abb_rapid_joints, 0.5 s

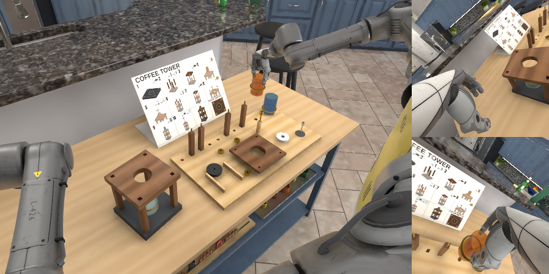R joints 31 86 -54 110 39 -56 84, 597 -542 251, 0 0 -100, 86 -50 0, 32, tips 13 15 134, 16 78 135, 7 48 68, -11 46 60. L joints 47 55 -44 93 71 -58 0, 726 286 262, 0 0 -100, -77 64 0, 60, tips 12 -13 134, 26 -89 135, 7 -89 135, -11 -44 71. Torso joints 861. Base. Camera 186 463 836, 42 -64 -65, -83 -56 2
T_ROB_R: MoveAbsJ [30.8,86.0,-54.1,110.3,39.0,-56.0,83.6], vmax, fine, tool0;
T_ROB_R: g_MoveTo 31.8;
T_ROB_R: Set_thumb [12.8,15.2,133.9];
T_ROB_R: Set_index [16.4,78.4,135.1];
T_ROB_R: Set_middle [7.0,48.0,68.0];
T_ROB_R: Set_ring [-10.6,45.8,60.4];
T_ROB_L: MoveAbsJ [47.2,54.9,-43.8,93.1,70.5,-58.1,0.0], vmax, fine, tool0;
T_ROB_L: g_MoveTo 59.7;
T_ROB_L: Set_thumb [12.4,-12.9,133.6];
T_ROB_L: Set_index [25.7,-88.7,135.1];
T_ROB_L: Set_middle [6.6,-88.8,135.1];
T_ROB_L: Set_ring [-10.7,-43.8,71.4];
Set_torso [860.7];
Set_base [0.0,0.0,0.0];

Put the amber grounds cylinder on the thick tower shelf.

T_ROB_R: MoveAbsJ [37.0,79.6,-54.3,119.5,38.4,-63.5,77.9], vmax, fine, tool0;
T_ROB_R: g_MoveTo 16.4;
T_ROB_R: Set_thumb [13.8,37.0,130.8];
T_ROB_R: Set_index [18.9,57.2,129.9];
T_ROB_R: Set_middle [7.0,47.9,67.9];
T_ROB_R: Set_ring [-11.6,46.4,60.0];
T_ROB_L: MoveAbsJ [47.2,54.9,-43.7,93.1,70.5,-58.1,0.0], vmax, fine, tool0;
T_ROB_L: g_MoveTo 60.1;
T_ROB_L: Set_thumb [12.6,-12.1,133.6];
T_ROB_L: Set_index [25.2,-89.3,134.9];
T_ROB_L: Set_middle [6.6,-88.6,134.8];
T_ROB_L: Set_ring [-10.7,-43.8,71.5];
